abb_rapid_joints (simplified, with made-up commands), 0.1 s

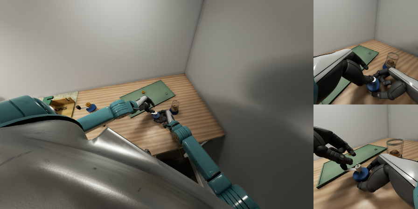R joints 24 -2 -61 69 18 -19 67, 388 204 16, -14 80 -58, 98 17 0, 21, tips 15 21 124, 14 69 125, 6 45 63. L joints -17 41 -11 128 10 -47 83, 389 232 88, 31 -56 -77, -87 -49 0, 13, tips 15 -27 124, 15 -67 125, 6 -43 73. Torso joints 418. Base. Head 30 54. Camera 98 37 605, 51 30 -81, 51 -86 0
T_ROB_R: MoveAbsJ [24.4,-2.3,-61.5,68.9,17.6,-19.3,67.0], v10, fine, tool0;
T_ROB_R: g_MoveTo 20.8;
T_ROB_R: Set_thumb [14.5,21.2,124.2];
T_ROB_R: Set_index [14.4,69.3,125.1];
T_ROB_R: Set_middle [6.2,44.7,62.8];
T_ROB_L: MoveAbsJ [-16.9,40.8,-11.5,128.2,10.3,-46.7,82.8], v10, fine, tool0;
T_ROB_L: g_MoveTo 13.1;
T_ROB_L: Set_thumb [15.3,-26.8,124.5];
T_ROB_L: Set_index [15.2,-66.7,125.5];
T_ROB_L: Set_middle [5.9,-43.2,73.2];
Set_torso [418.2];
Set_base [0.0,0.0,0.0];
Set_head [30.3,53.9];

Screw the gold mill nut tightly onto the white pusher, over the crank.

T_ROB_R: g_MoveTo 5.5;
T_ROB_R: Set_thumb [16.0,44.4,118.2];
T_ROB_R: Set_index [18.1,45.8,117.5];
T_ROB_R: Set_middle [6.2,44.8,62.8];
T_ROB_L: MoveAbsJ [-10.8,51.7,-10.8,124.9,23.6,-45.3,78.8], v500, fine, tool0;
T_ROB_L: g_MoveTo 12.6;
T_ROB_L: Set_thumb [15.2,-26.5,124.4];
T_ROB_L: Set_index [15.1,-65.9,125.4];
T_ROB_L: Set_middle [5.8,-43.3,73.5];
